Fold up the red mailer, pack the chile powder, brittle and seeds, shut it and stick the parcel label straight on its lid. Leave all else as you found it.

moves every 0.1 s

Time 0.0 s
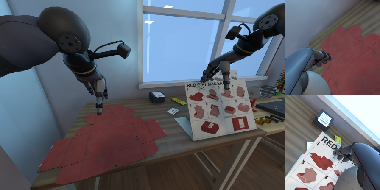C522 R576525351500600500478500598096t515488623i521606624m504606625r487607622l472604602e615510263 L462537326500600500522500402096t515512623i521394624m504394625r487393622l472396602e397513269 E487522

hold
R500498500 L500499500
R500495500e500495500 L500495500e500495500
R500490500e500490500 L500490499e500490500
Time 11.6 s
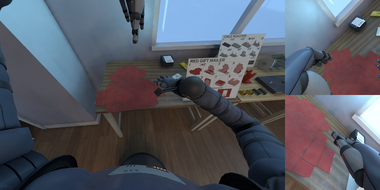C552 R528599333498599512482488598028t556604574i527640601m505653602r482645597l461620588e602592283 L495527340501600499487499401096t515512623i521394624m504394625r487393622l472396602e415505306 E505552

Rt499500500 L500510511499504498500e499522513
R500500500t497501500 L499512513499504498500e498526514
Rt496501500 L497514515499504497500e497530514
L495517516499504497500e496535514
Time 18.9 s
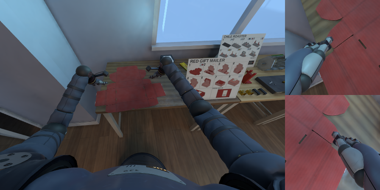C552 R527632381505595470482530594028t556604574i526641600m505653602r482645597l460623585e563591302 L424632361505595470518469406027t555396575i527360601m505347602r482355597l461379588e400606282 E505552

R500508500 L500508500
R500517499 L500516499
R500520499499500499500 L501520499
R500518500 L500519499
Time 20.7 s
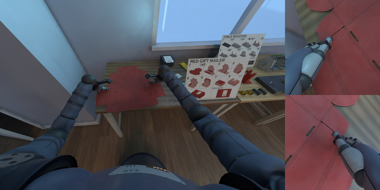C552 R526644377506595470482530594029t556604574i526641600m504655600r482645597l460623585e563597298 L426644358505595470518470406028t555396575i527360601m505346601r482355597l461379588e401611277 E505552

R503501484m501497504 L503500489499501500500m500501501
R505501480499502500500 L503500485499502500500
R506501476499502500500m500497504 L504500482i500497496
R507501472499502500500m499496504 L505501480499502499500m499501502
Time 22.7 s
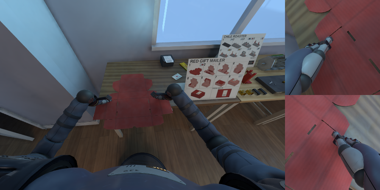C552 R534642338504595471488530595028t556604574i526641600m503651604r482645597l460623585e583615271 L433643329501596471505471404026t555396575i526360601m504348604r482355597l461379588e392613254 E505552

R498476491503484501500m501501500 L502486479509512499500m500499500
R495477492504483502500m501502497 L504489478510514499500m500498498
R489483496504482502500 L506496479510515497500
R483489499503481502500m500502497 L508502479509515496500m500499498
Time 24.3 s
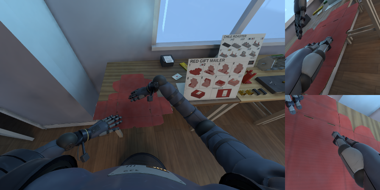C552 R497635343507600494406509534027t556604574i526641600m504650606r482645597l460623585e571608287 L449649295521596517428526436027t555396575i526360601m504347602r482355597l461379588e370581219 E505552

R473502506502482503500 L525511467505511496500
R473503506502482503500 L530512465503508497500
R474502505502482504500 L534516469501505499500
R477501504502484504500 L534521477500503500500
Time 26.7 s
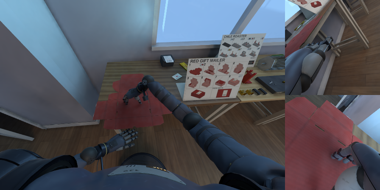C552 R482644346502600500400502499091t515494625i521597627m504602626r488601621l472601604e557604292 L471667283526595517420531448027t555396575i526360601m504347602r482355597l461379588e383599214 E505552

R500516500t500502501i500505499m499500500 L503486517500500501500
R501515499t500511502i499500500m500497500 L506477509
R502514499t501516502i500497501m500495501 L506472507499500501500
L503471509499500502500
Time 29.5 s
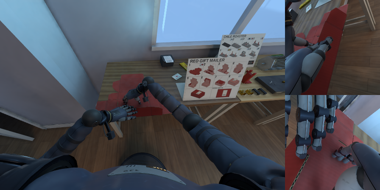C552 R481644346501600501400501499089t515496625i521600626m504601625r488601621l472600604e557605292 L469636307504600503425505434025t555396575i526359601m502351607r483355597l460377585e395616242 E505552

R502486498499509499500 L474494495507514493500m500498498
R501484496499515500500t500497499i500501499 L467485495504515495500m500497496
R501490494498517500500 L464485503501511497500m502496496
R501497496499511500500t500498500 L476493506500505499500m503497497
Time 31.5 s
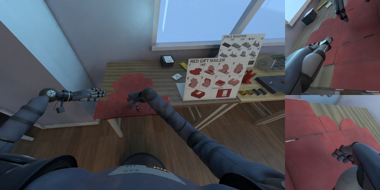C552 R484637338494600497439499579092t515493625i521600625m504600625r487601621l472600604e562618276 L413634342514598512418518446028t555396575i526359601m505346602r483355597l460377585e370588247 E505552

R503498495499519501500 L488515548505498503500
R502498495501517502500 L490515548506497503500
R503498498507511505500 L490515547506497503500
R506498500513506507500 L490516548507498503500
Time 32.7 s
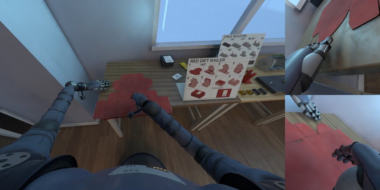C552 R486635338480595523460471587092t515493625i521600625m504600625r487601621l472600604e568624262 L408655384505596528420521444028t555396575i526359601m505346602r483355597l460377585e394601283 E505552

hold
hold
R500507498t500503500i500495500m500496500r500495500l500502499 L499500500
R500513496t500504500i500494500m500495500l500496502
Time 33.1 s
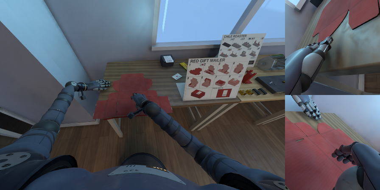C552 R486637338480595522460471587088t515495625i521598625m504598625r488599621l472601604e568624262 L408655384505596529420521444028t555396575i526359601m504346602r483355597l460377585e394602283 E505552

R500515496t500504500i500494500r500494500 L500500501
R500512496t500504500i500496500m500495500r500495500
R500510498t500504500l500499501 L500500501
R500509499t500504500l500497501 L500500501
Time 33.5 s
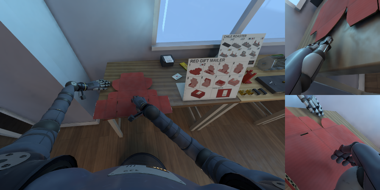C552 R486642337480595522460471587079t515499624i521592625m504592625r488593621l472597606e568625259 L407655385505596529420521444028t555396575i526359601m504346602r483355597l460377585e394601283 E505552

R500509500i500497501
R500507500t501512501i500493501m500497500 L502500501
R500504500t501520501i500489501m500495500 L509501502501502498500
Rt501517501i500493500m500496500 L519502503503504497500
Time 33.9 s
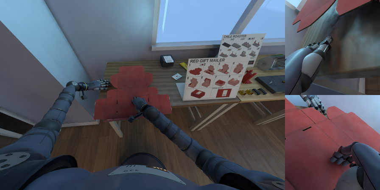C552 R486643337480595523460471587064t515508625i521584626m504590625r488593621l473590609e569626258 L410655386507595530419523446028t555396575i526359601m504346602r483355597l460377585e395602284 E505552

Ri500498500 L528504505504506495500
R500503501t500503500i500503500m500499500 L534505506504507494500
Rt500499499i500505500m500501500 L537505506505508493500
Rt500497499 L537505505505509494500
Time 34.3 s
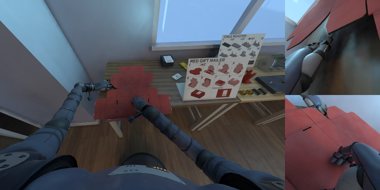C552 R486643337480595522460471587062t516511625i521586626m504589625r488593621l473590609e568626258 L425657388519592535416534457028t555396575i526359601m505346602r483355597l460377585e402605287 E505552

Rt500496499i500504499 L537504504503510494500
Rt500495500m500502500 L535503503502510494500
Rt500494500 L529503502502509495500
R500502501499500499500i500502500 L522503501502507497500
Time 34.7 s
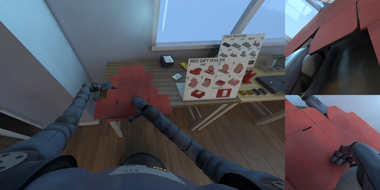C552 R486643337480595523460471587066t516508625i521589625m504590625r488593621l473590609e568626258 L439658389531589535414542471028t555396575i526359601m505346602r483355597l460377585e410606292 E505552

R499500503493500497500t499495500 L512501501
R498498504487500494500 L504501500
R495501503486500493500t500497500
R493507501487500494500t500497500i500501500m500503501
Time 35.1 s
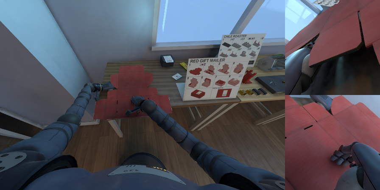C552 R485643337488599507459488590071t515504625i521591625m503589624r488593621l473590609e564623265 L442658388532588534414542472028t555396575i526359601m505346602r483355597l460377585e412605293 E505552

R494511499489500495500
R496510498493499497500m502504502
R501499500502500501500m502504502 L500500500
R501499500m503505502
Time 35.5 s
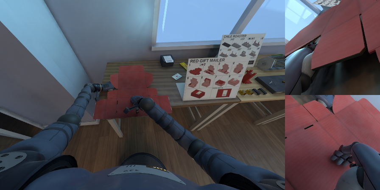C552 R485643338489599505459491591073t515502625i521591626m504589625r488593621l473590609e562622268 L442658388532588535414543472028t555396575i526359601m504346602r483355597l460377585e412606293 E505552

hold
R500503500498499500500m501506501 L500500500
Rm501507501
R499505500497499499500
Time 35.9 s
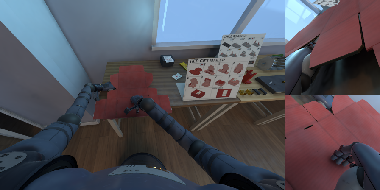C552 R485643338489599505459491591074t515502625i521591626m505590625r488593621l473590609e562622268 L442659388532588535414542472028t555396575i526359601m504346602r483355597l460377585e412606294 E505552

R496512498493499498500m501507501 L500499501
R494517497490499497500m501507501 L500499502
R496516497492499497500m501506501
R498514496 L499499502499500500500
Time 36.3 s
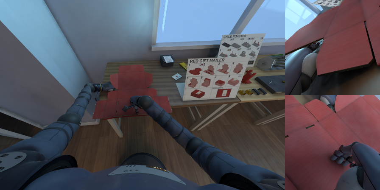C552 R484644338492600498459498591075t514502625i521591626m503592624r488593621l473590609e559621270 L442659389532588535414542472028t555396575i526359601m505346602r483355597l460377585e412605294 E505552

hold
Rm503505503
L500497501499502501500
Rt502500500 L500488499496506502500
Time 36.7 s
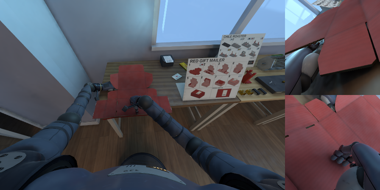C552 R484644338492600499459498591075t514502625i521591626m503593624r488593621l473591609e559621271 L442657389532589533413541474028t555396575i526359601m505346602r483355597l460377585e412605295 E505552

L501478498493509504500
Rm504505503 L502473496493511508500
R498514497495498500500 L503473494493511512500
Rt503500500m504505503 L503474492494509514500t500500499
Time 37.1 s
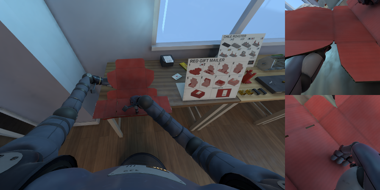C552 R484644338492600498458498591075t514502624i521591626m503592625r488593621l473591609e559621271 L442648386526594522406530484028t555396575i526359601m505346602r483355597l460377585e409599299 E505552

R498514496 L501476490495506516500
L501478487497504517500
L501479485498502517500t501499499
Rm504505502 L501481482500500517500t503500499
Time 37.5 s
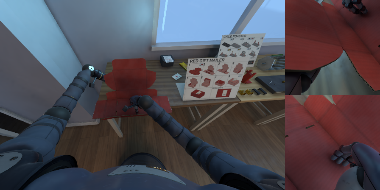C552 R484644338492600499458498591075t515502624i521591626m504592625r488593621l473591609e559621271 L442637380499599516401501489027t553396575i526359601m504346602r483355597l460377585e403596297 E505552

L502483480501499516500
L502487477501499514500
L502492475501499511500t504501498
L502498476
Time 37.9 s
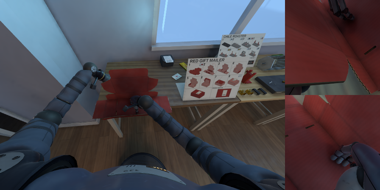C552 R484644338492600499458498591075t515502624i521591626m504592625r488593621l473591609e559621271 L442631369480596519402482487027t553395574i526359600m505346602r483355597l460377585e396595292 E505552

L501502479t505501498
L500503485
Rm504504502 L500503490
Lt505502500
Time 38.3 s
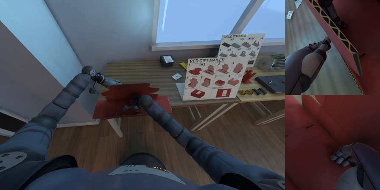C552 R484644338492600499458498591075t515502624i521591626m504592625r488593621l473591609e559621271 L443632363480596518402482487027t554395573i526359600m505346602r483355597l460377585e392597287 E505552

Rt501499500 L499502503t504501500
L496500514
L493502525500501497500t503501501
L490509534500500491500t504502501
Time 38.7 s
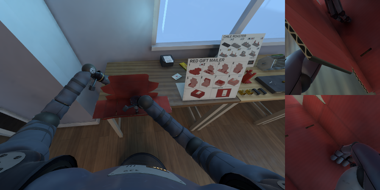C552 R484644338492600499458498591075t515502624i521591626m504592625r488593621l473591609e559621271 L441632370484597518402486487027t556395573i526359600m505346602r483355597l460377585e394596290 E505552

L489515536500500486500t505503501
Rm504504502 L489520531501499484500t502502501
L489524525501499482500t502502501
L487526522501499481500
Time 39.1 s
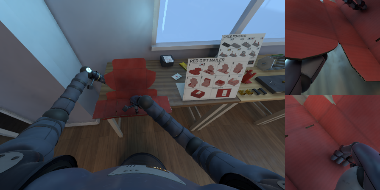C552 R484644338492600499459498591075t515502624i521591626m504592625r488593621l473591609e559622271 L438641382508598518402511486029t558398575i526359600m505346602r483355597l460377585e401597295 E505552

L483523519501499482500t499500500
Rt501499500m504503502 L471516509502498486500t497498500
L460507498502498490500t498498500
L455501489501498494500
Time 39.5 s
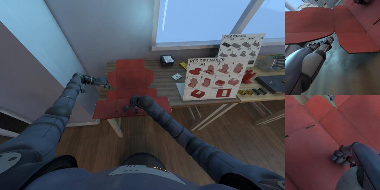C552 R484644338491600498458498591076t515502624i521591626m505593625r488593621l473591609e559621271 L425646384527594521406530484028t557397575i526359600m504346602r483355597l460377585e404595299 E505552

L458497487500497496500
Rm502502502 L462494491497494499500t496498500
L467493497494491502500t495498500
Rm501501502 L477491505490489504500
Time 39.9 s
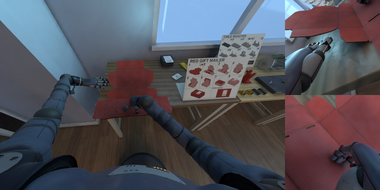C552 R484644338491600498458498591076t514502624i521591626m505593625r488593621l473591609e559621271 L410643380525595518408529473027t553395575i526359600m505346602r483355597l460377585e397593295 E505552

L485491510488488506500t499500500
Rt503499500m501501502 L490489510487487507500t502501500
L492487505487487507500t503501500
Rm500500502 L496484498488488507500e487494492
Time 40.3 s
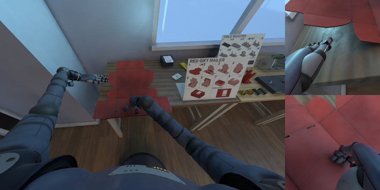C552 R483644338491600498458498591076t515501624i521591626m505593625r488593621l473591609e559621271 L406637382513599503413513452028t555396575i526359600m504346602r483355597l460377585e395589297 E505552

L499482492488488507500e483495487
L500482489488487507500
L501481489488487507500t501500500
Rt503501500m501499502 L501481490487488506500
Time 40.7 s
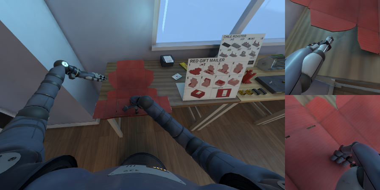C552 R483644338491600498458498591077t515501624i521591626m504593625r488593621l473591608e559621271 L406628376503599487424494436028t556396575i526359600m505346602r483355597l460377585e388587292 E505552

L500481490487488506500t501500500
L500482490488487507500t499500500
R500514497t502501501 L500484492489489506500
Rm501499502 L500491496493494503500
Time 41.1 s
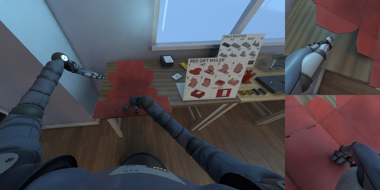C552 R483644338491600498457498590076t516501624i521591626m504593625r488593621l473591608e559622271 L406620371497596471437476426028t556396575i526359600m504346602r483355597l460377585e386583292 E505552

Rt501501501m501498502
hold
R500514497496500499500t501501500
Rm501497502
hold
Rt501502500
Rt500502500
L500502503
